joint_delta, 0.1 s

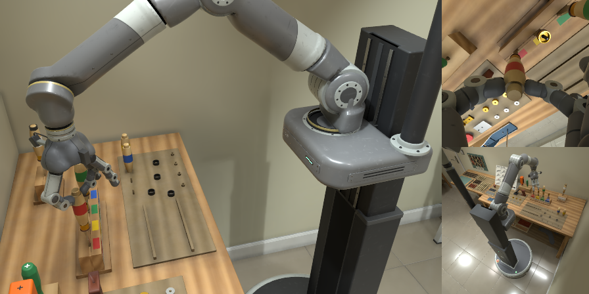R joints 7 47 9 77 -27 69 121, 713 -20 1084, -2 -1 -100, -73 -69 2, 22, tips 0 -24 158, 30 95 176, 0 21 160, -30 96 176. Torso joints 917. Base. Camera 630 819 1721, -26 -80 -54, -95 30 1

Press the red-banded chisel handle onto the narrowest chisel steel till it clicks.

R502503500504503491501486t500523485i500500500m500464474r500500500 B500500500
